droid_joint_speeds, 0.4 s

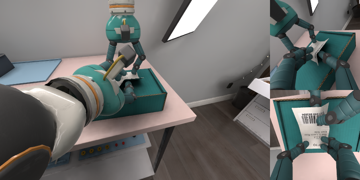R joints 83 17 -61 65 74 -96 -40, 497 28 891, -5 -2 -100, -20 98 -1, 31, tips 0 -25 145, 12 24 147, -12 22 147. L joints 0 -3 -33 129 -22 -57 62, 425 31 902, 89 -23 -38, -43 -67 -60, 13, tips 0 18 145, 12 -12 146, -12 -13 146. Torso joints 481. Base. Head 0 38. Camera 194 0 1049, 79 0 -62, 0 -100 0

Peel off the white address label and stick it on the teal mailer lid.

[0.00, 0.00, 0.00, 0.00, 0.00, 0.00, 0.00, 0.71, 0.000, 0.000, 0.000, 0.000, 0.000, 0.000, 0.000, 0.002, -0.002, -0.04, -0.01, -0.03, 0.02, -0.03, 0.01, 0.00, 0.88, 0.000, -0.014, 0.000, 0.000, 0.000, 0.000, 0.000, -0.003, 0.000, 0.000, 0.000, 0.000, 0.000, 0.00, 0.00]
